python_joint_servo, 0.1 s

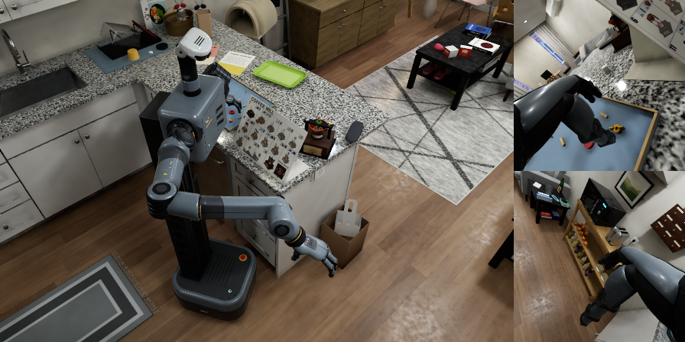R joints 52 93 -53 98 86 -51 20, 628 -446 399, 0 0 -100, 100 7 0, 96, tips 16 -13 122, 29 106 123, 6 107 124, -18 107 121. L joints -49 0 68 94 93 -64 -76, -50 597 79, 19 8 -98, -90 -39 -21, 76, tips 17 -1 123, 28 -93 125, 6 -93 124, -13 -40 66. Torso joints 926. Base. Camera 686 -1133 1494, -23 66 -71, 95 30 -2
right.servo_j([0.912, 1.617, -0.917, 1.708, 1.500, -0.886, 0.343])
right.gripper.move(0.096)
right.move_thumb(0.016, -0.013, 0.122)
right.move_index(0.029, 0.106, 0.123)
right.move_middle(0.006, 0.107, 0.124)
right.move_ring(-0.018, 0.107, 0.121)
left.servo_j([-0.857, -0.004, 1.191, 1.646, 1.620, -1.109, -1.325])
left.gripper.move(0.076)
left.move_thumb(0.017, -0.001, 0.123)
left.move_index(0.028, -0.093, 0.125)
left.move_middle(0.006, -0.093, 0.124)
left.move_ring(-0.013, -0.040, 0.066)
torso.move(0.926)
base.move(0.000, 0.000, 0.000)

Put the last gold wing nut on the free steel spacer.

right.servo_j([0.911, 1.618, -0.917, 1.708, 1.501, -0.885, 0.343])
right.move_thumb(0.017, -0.012, 0.122)
right.move_index(0.029, 0.107, 0.123)
left.servo_j([-0.860, 0.007, 1.189, 1.640, 1.621, -1.118, -1.330])
left.gripper.move(0.074)
left.move_thumb(0.017, -0.003, 0.123)
left.move_index(0.028, -0.091, 0.125)
left.move_middle(0.006, -0.092, 0.124)
